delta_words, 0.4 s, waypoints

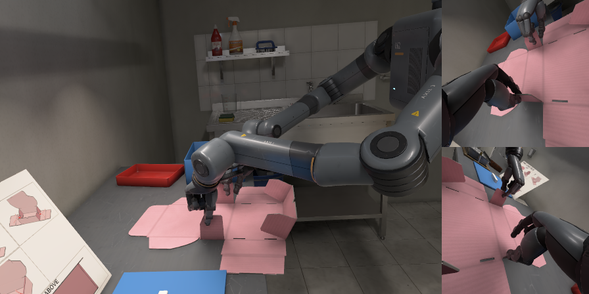R 3 413 1059, -18 97 -17, -69 -25 -68, 16, tips 17 24 123, 26 69 125, 6 44 75, -13 40 67. L -66 403 843, -2 100 4, 41 5 -91, 0, tips 16 -41 123, 24 -52 124, 6 -45 63, -14 -43 56. Base. Camera 469, -2 25 97, 100 7 0

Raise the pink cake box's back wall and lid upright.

R left 21 away 4 ccw 4 open 1t500500500i499500500m500500500r500500500 L left 4 near 1t510476489i498522487m500500500r500500500 B500500500
